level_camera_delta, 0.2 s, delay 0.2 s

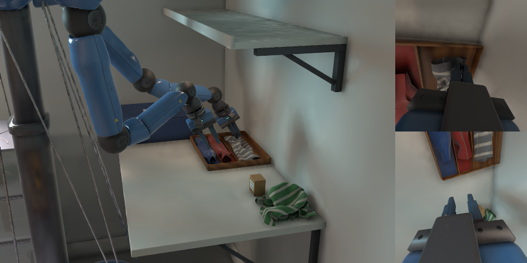R 48 574 1416, 42 90 10, 88 -43 20, 31. L 173 675 1760, 49 86 11, 84 -50 19, 7. Base. Camera 709, 0 35 94, 100 1 0

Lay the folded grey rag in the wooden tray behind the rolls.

R500500500 L495489498499500501510
